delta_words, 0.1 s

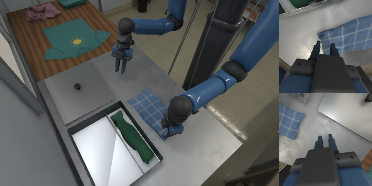R -89 629 600, -17 93 -32, -96 -8 28, 22. L 145 684 292, 0 100 7, -20 -7 98, 35. Base. Camera 729, 2 81 58, 100 -2 0

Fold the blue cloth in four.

R left 20 down 1 away 27 tipnear 6 cw 12 tipright 1 L right 12 down 5 away 4 tipnear 1 ccw 15
